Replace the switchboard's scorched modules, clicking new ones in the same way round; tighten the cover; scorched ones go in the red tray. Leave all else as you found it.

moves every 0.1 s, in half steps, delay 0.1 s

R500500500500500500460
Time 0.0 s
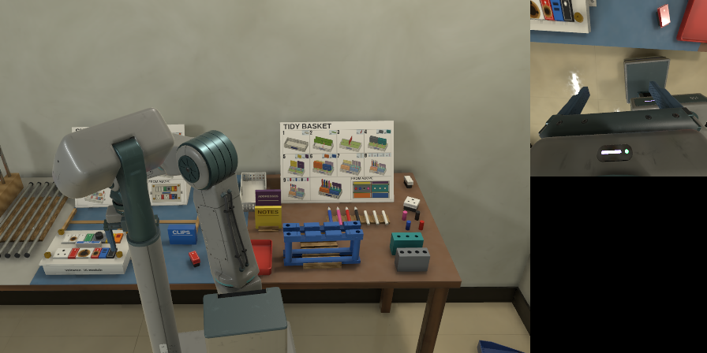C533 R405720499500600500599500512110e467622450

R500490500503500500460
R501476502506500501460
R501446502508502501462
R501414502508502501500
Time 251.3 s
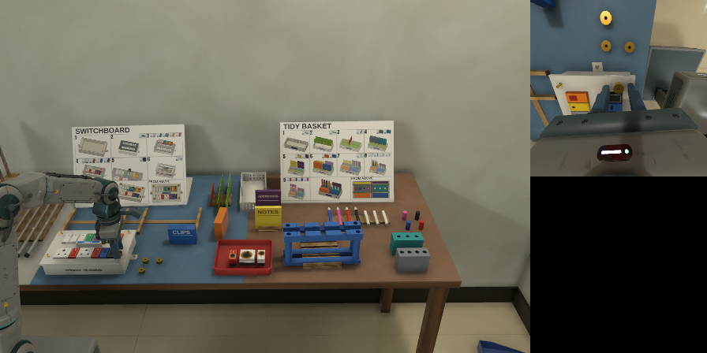C533 R378753531500600500529500404032e347653460

R500500500500370500500
R502500499500370500500
R500500497499370498500
R500500500499370498500
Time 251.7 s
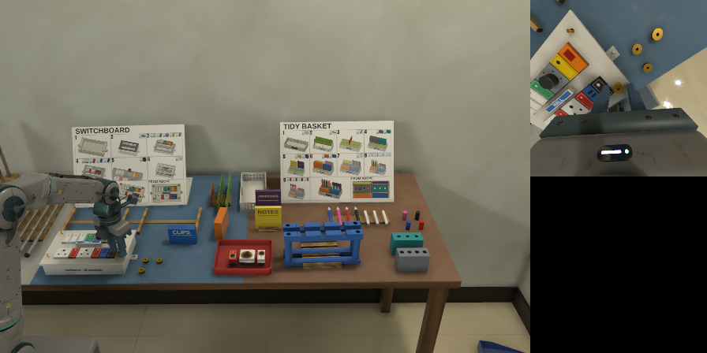C533 R378753531500600500593500463032e350653459

R500500500500370500500
R500500500500370500500
R500500500500370500500e509500498
R500500500500370500500
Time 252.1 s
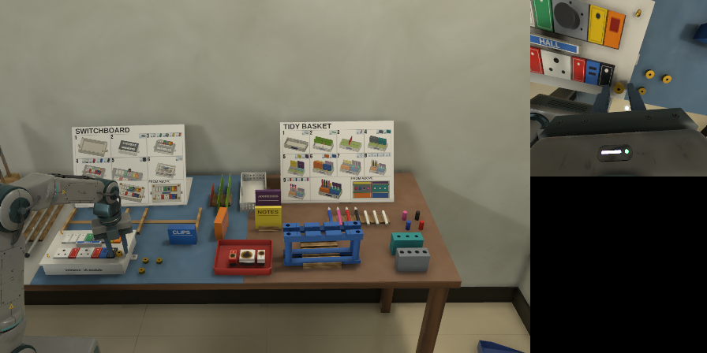C533 R378753531500600500587500550032e353653458

R500500500499372498500
R502502499499372498500
R500504500499370498500
R500504500498370501500
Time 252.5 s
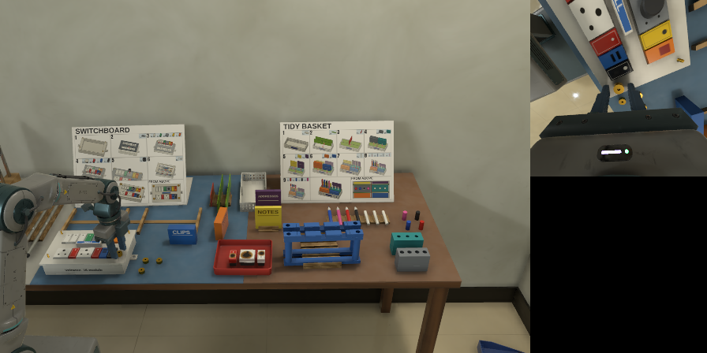C533 R378753531500600500516500599032e356653457

R500502500498370501500
R502500499500386500468
R500500500500468500500
R499500498500562500500e485498504
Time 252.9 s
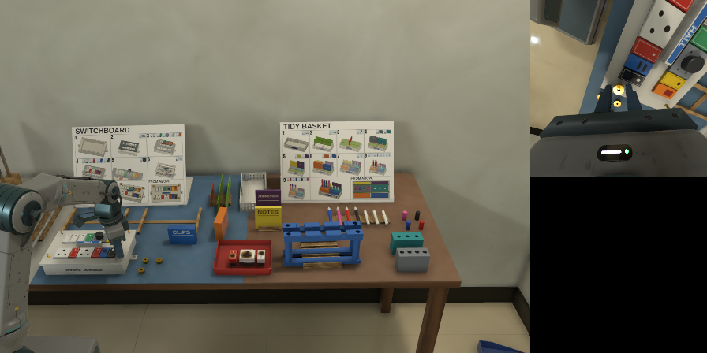C533 R378754532500600500451500587019e359653456

R499500498500618500500
R499500498502630499500
R499500498503632500500
R499500498501630502500
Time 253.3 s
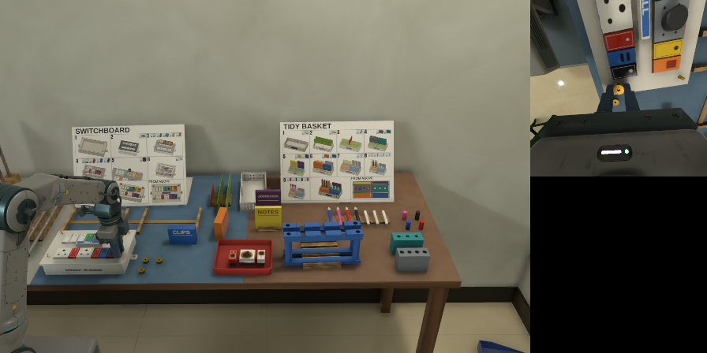C533 R378754532500600500533500594019e355653457

R499500498501630502500
R499500498500630500500
R499500498500630500500e478500508
R500500500500630500500
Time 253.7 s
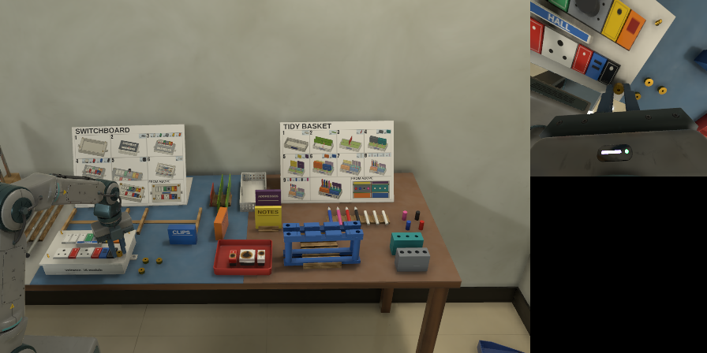C533 R378754531500600500594500533019e352653458

R500500500500630500500
R500500500500630500500
R500500500500630500500
R500500500502630499500
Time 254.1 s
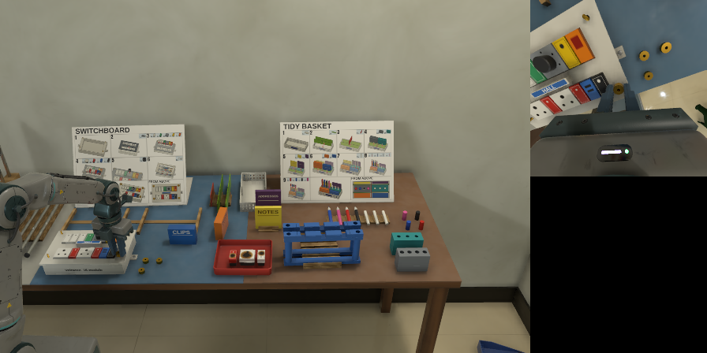C533 R378754531500600500585500447019e349653460

R500500500502630499500
R500500500500630500500e478502508
R500500500501630502500
R500500500500630500500
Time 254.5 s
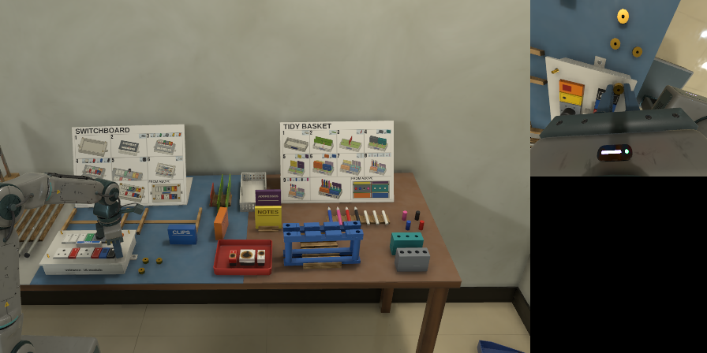C533 R378754531500600500512500401019e345653461

R499500498502630499500
R499500498502630499500
R499500498502630499500
R499500498501630502500e475504510
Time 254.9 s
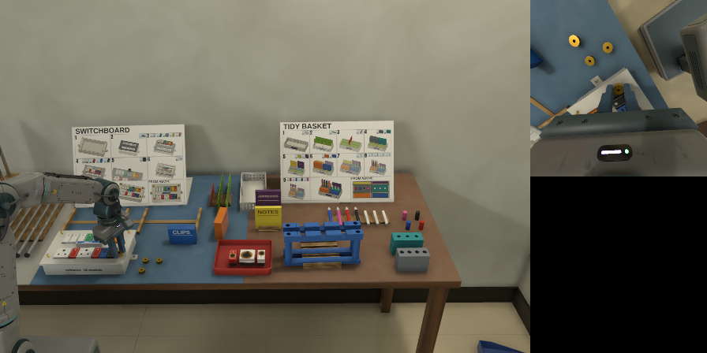C533 R378754532500600500430500429019e342654462

R499500498503630500500
R499500498500622500500
R499500498500580500500
R499500498500534500500
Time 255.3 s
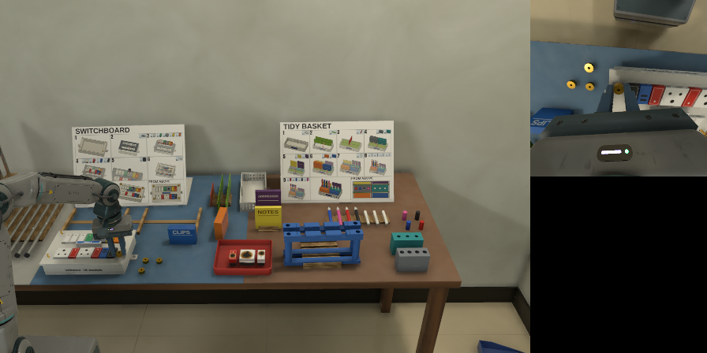C533 R378754532500600500400500499019e338655464

hold
hold
R499498498500450500513
R499496498499400498500
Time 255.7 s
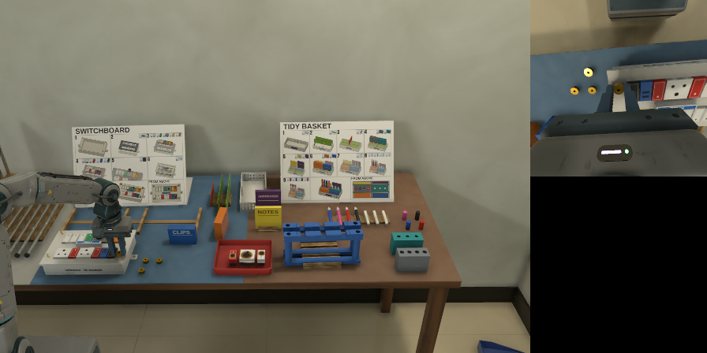C533 R378754532500600500400500493019e338655464

R499494498499370498500
R500496500500368500500
R500498500500370500500
R500500500500370500500e515498496
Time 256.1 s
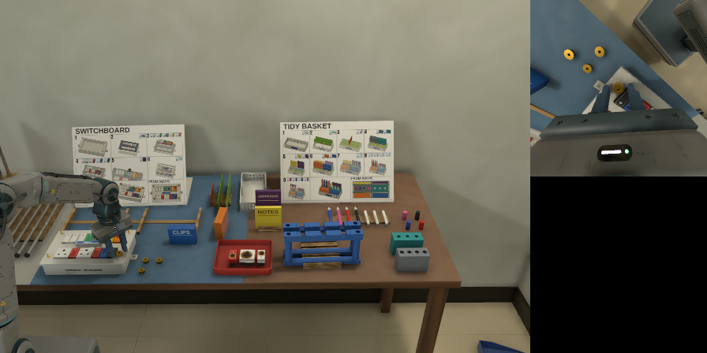C533 R378753531500600500444500417032e343653461

R500500500500370500500
R500500500498370501500
R502498499499370498500
R500498500499370498500
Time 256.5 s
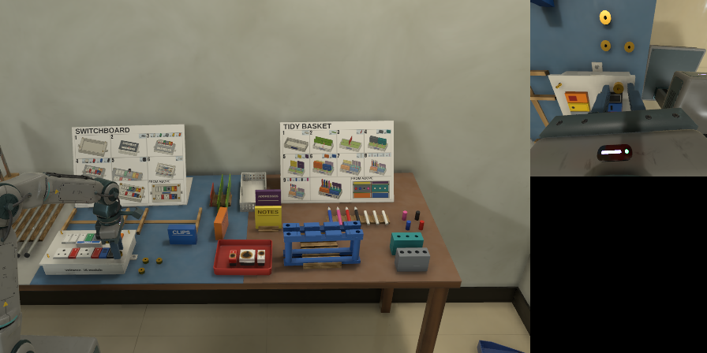C533 R378753531500600500529500404032e346653460

R500500500500370500500
R500500500498370501500
R502500499500370500500
R500500500500370500500e509500495
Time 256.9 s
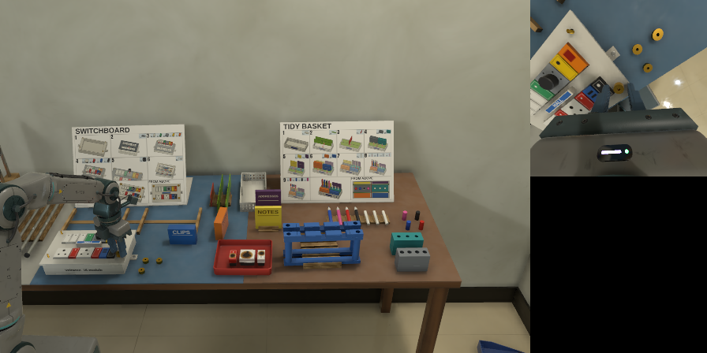C533 R378753532500600500593500463032e350653459

R500500500500370500500
R500500500499370498500
R502500499499370498500
R502500499499370498500
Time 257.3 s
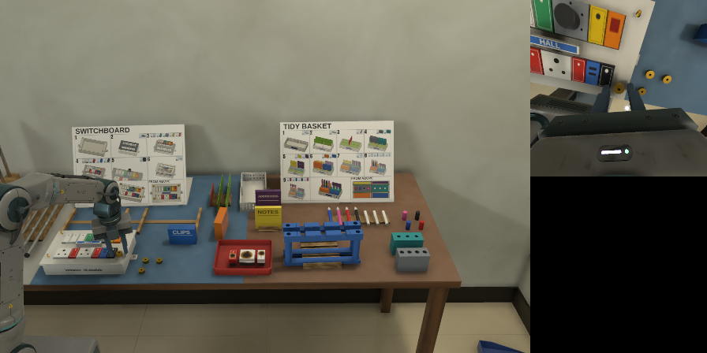C533 R378753531500600500587500550032e352653458

R500502500500370500500
R500502500500370500500
R499504498498372501500
R499502498499370498500e510502500
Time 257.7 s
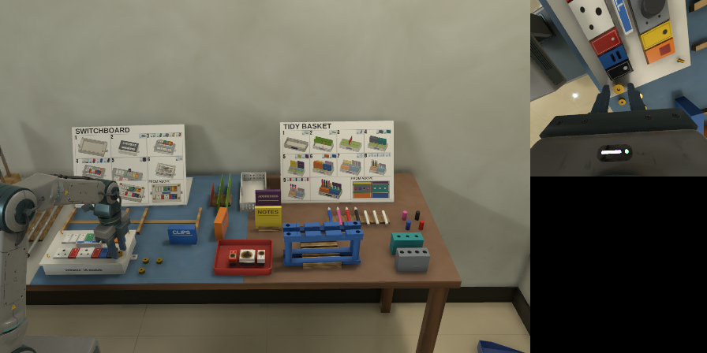C533 R378754531500600500515500599032e356653457

R500502500500370500500
R500500500500386500468
R502500499500470500500
R500500500500562500500
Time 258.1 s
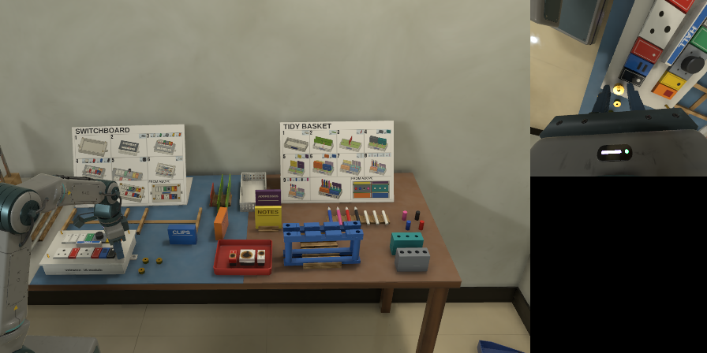C533 R378754532500600500451500587018e358653456

R499500498500618500500
R499500498500630500500
R499500498500632500500e479498506
R499500498501630502500
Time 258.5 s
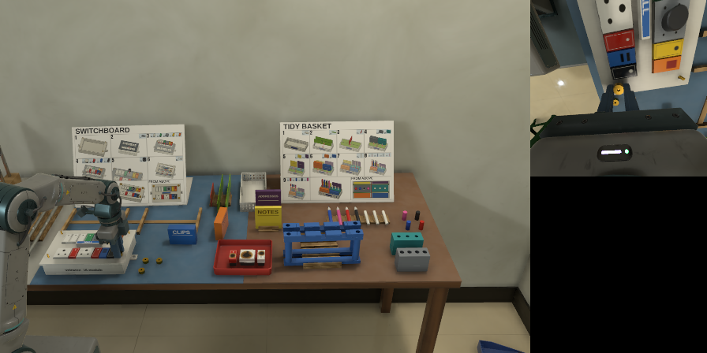C533 R378754532500600500533500594017e355653458

R499500498501630502500
R499500498502630499500
R499500498500630500500
R499500498500630500500
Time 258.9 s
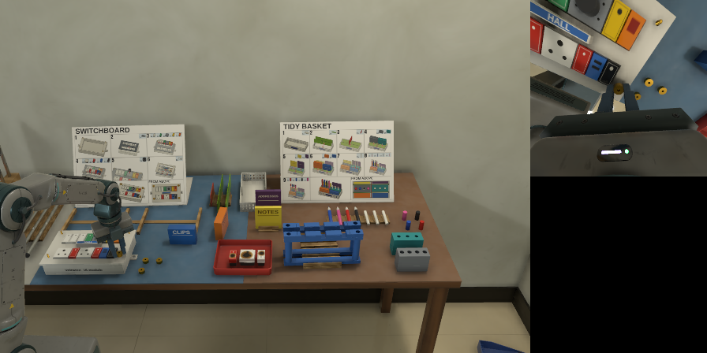C533 R378754531500600500594500534017e352653459

R499500498501630502500e479500506
R499500498500630500500
R499500498500630500500
R499500498500630500500
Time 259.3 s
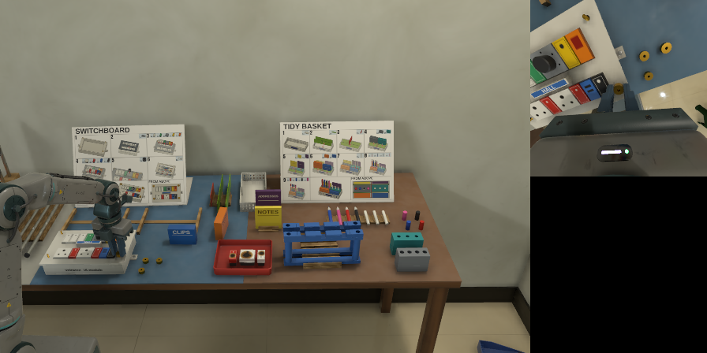C533 R378754531500600500585500447017e349653460

R499500498500630500500
R499500498500630500500
R499500498500630500500e478502508
R499500498500630500500
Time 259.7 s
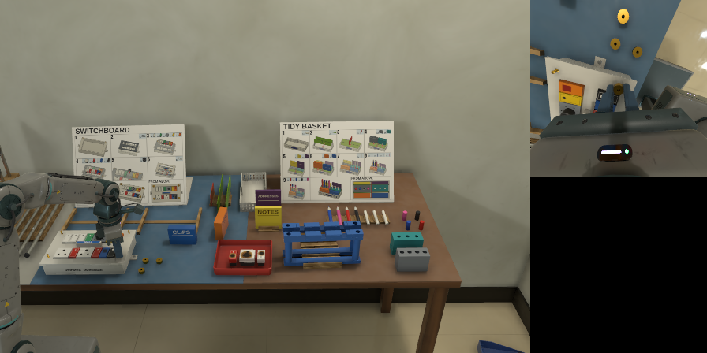C533 R378754531500600500512500401017e346653461

R499500498502630499500
R499500498502630499500
R499500498503630500500
R499500498501630502500e476504509
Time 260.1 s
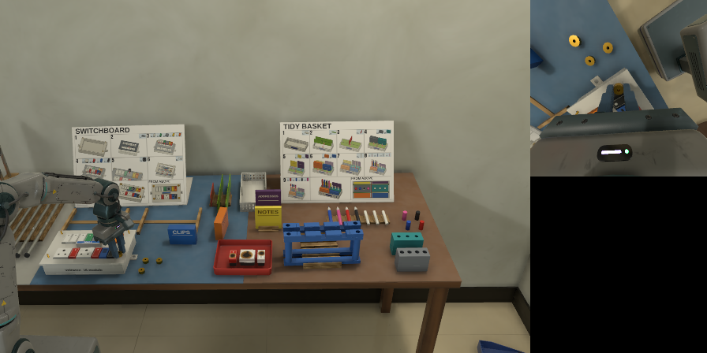C533 R378754532500600500430500429017e342654463

R497500500501630502500
R497500500500622500500
R497500500500582500500
hold
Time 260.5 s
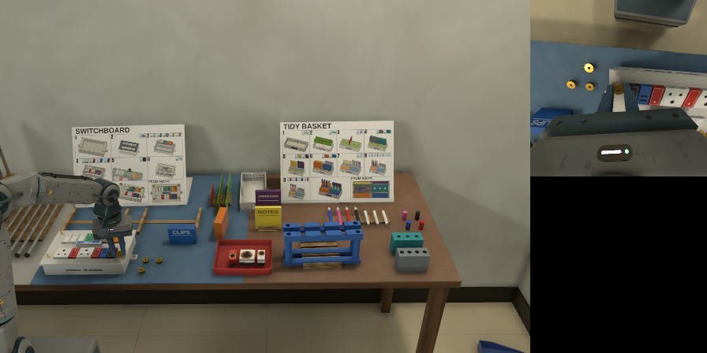C533 R378754532500600500400500499017e338655465

hold
hold
R499498498500450500515
R499496498500400500500
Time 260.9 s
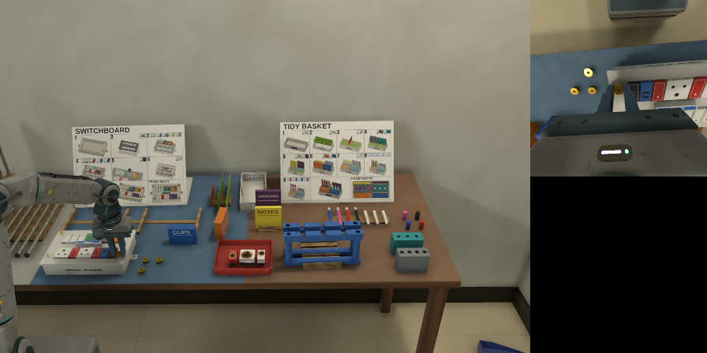C533 R378754532500600500400500492017e338655464

R499494498500370500500
R500496500500368500500
R501498502500370500500e515498493
R500498500500370500500
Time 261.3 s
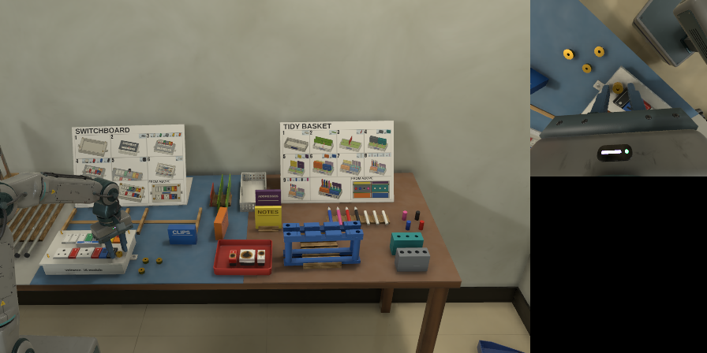C533 R378753531500600500444500417032e343653462

R500500500500370500500
R502500499499370498500
R500500500499370498500
R500498500500370500500
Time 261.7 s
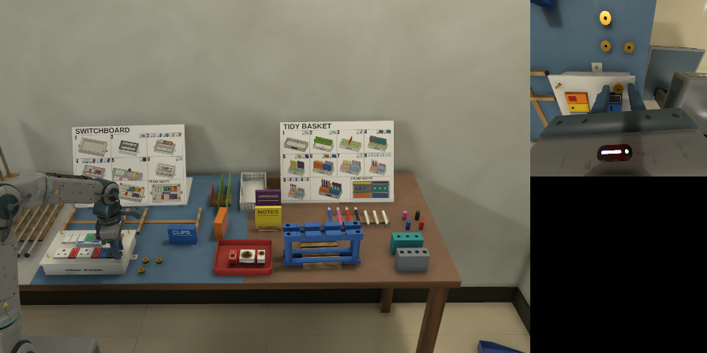C533 R378753531500600500530500405032e346653460

R500498500500370500500
R502500499500372500500
R500500500499370498500e510500500
R500500500497370500500
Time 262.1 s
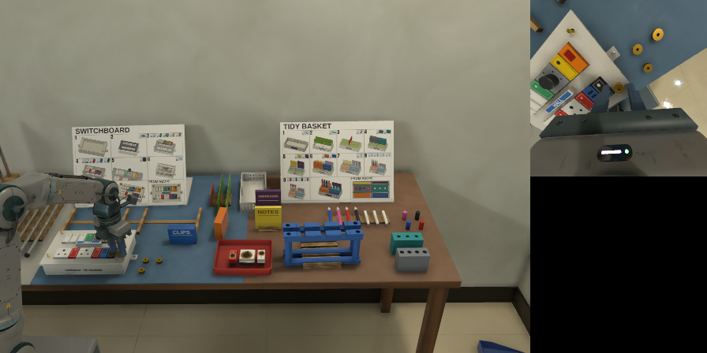C533 R378753531500600501593500463032e349653459

R498500501497370500500
R502500499500370500500
R502500499500370500500
R499500498500370500500
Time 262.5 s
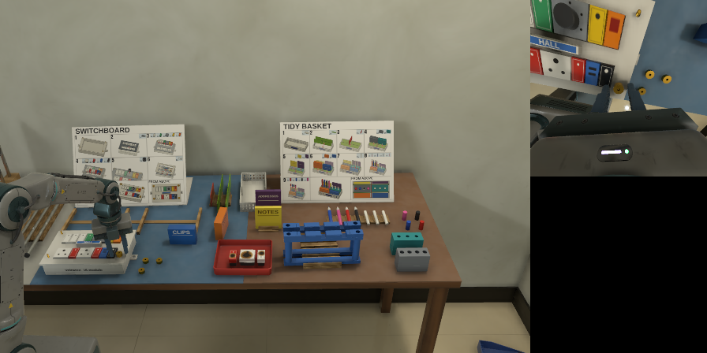C533 R378753531500600500587500550032e353653458

R500502500500370500500
R502504499500370500500
R500504500499372498500e510502500
R500504500499370498500
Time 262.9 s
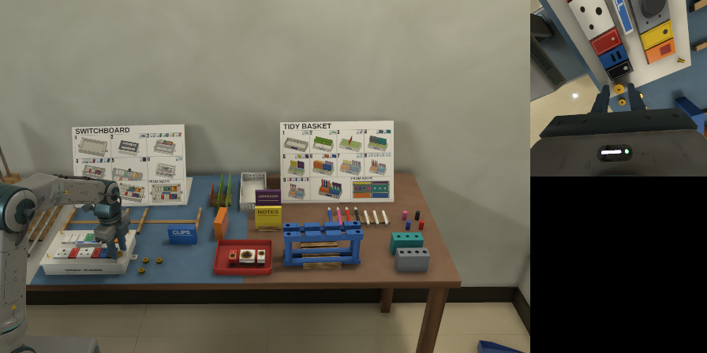C533 R378754531500600500516500599032e356653457

R497502500500370500500
R502500499498386501468
R500498500500470500500
R500498500500562500500
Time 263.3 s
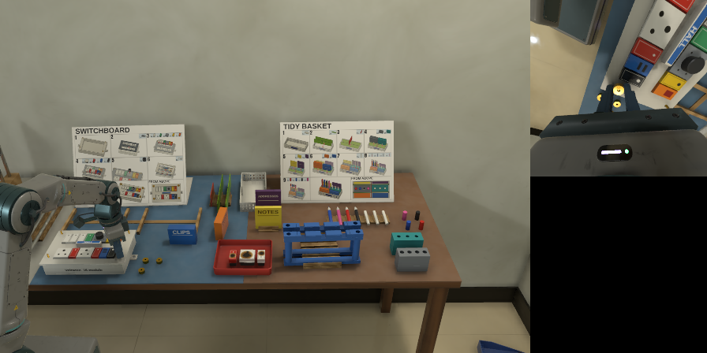C533 R378754531500600500451500587019e358653457

R500498500502618499500
R500498500500630500500e478498508
R500498500500630500500
R500498500502630499500
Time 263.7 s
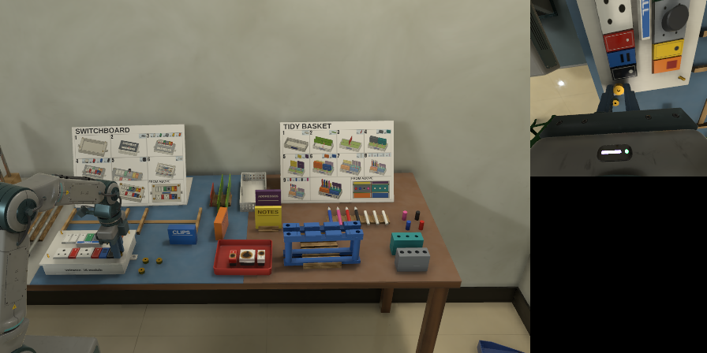C533 R378754532500600500533500594019e355653458

R500498500502630499500
R500498500502630499500
R499498498503630500500
R499498498503630500500
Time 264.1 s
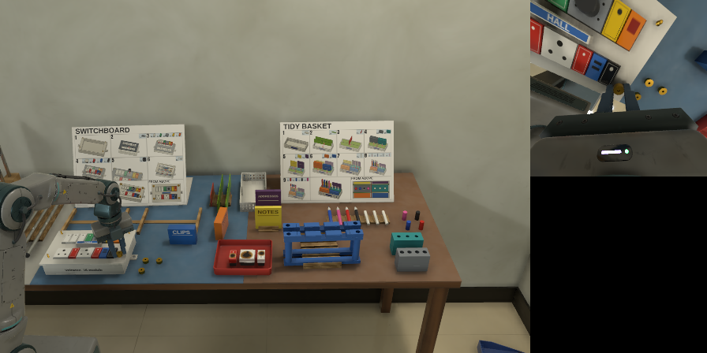C533 R378754532500600500594500533019e352653459

R499498498502630499500e478500505
R499500498500630500500
R499500498500630500500
R499500498500630500500
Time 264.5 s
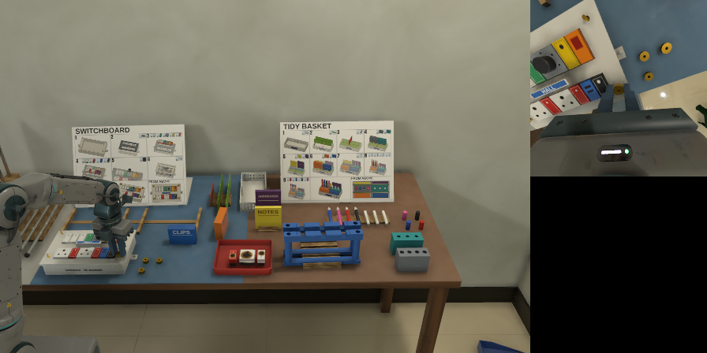C533 R378754532500600500585500447019e349653460

R499500498500630500500
R499500498500630500500
R499500498500630500500e478502508
R499500498500630500500
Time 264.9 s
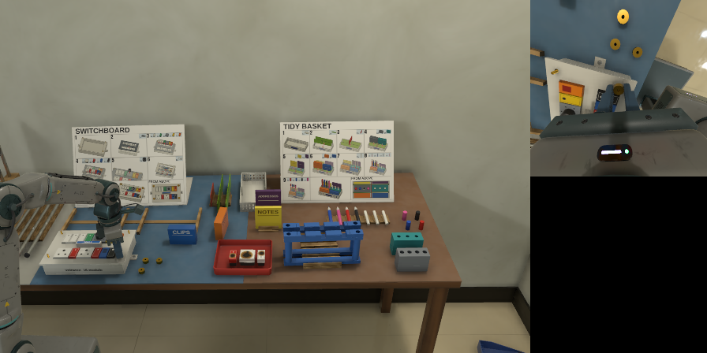C533 R378754532500600500512500401019e346653461

R497500500500630500500
R497500500503630500500
R497500500503630500500e475504507
R497500500502630499500
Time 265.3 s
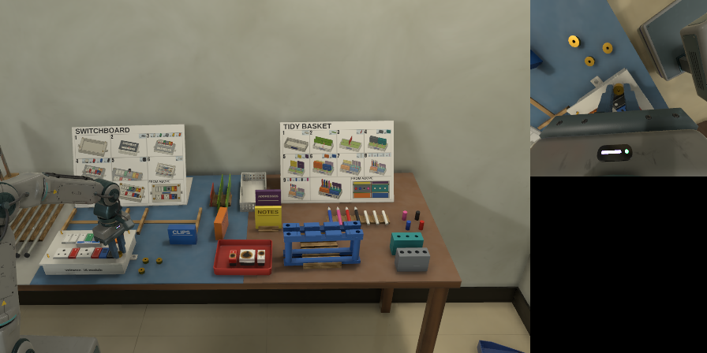C533 R378754531500600500430500429019e341654463

R497500500500630500500
R497500500500622500500
R497498500500580500500
hold
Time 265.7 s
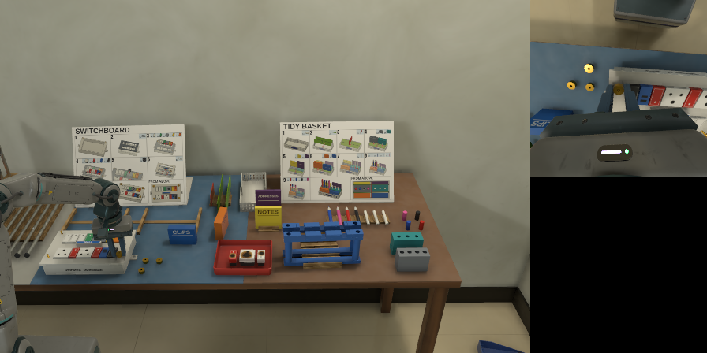C533 R378754531500600500400500499019e337655465

R497498500500506500500
hold
hold
R497496500500448500513
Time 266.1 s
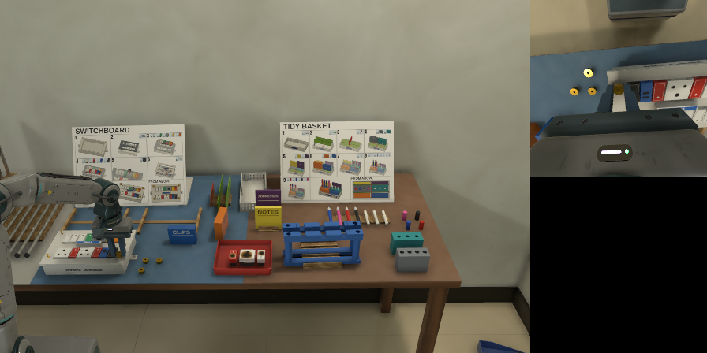C533 R378754531500600500400500502019e337655465

R497496500500398500500
R497494500500370500500
R502496499500370500500
R503498500500370500500e517496492
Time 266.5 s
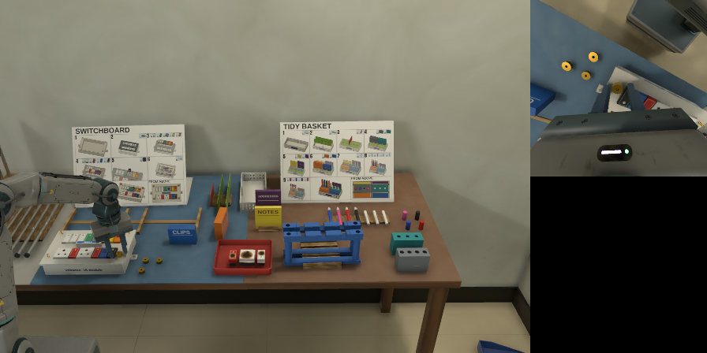C533 R378754531500600500427500432032e341654462

R503500500500370500500
R500500500500370500500
R500500500500370500500
R500498500500370500500
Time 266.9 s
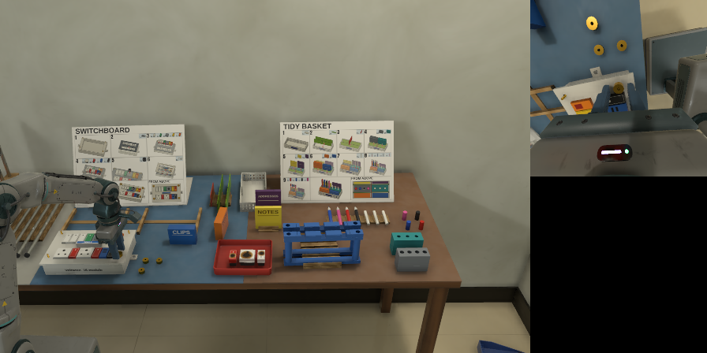C533 R378754531500600500507500400032e345653461

R500500500499370498500
R502498499499370498500
R499500498498370501500
R500500500498370501500e510500497
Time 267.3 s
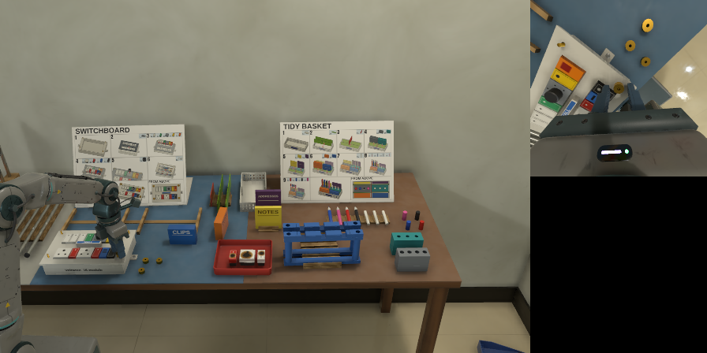C533 R378753531500600500583500444032e349653459

R500500500500370500500
R500500500500370500500
R502500499499370498500
R500500500499370498500
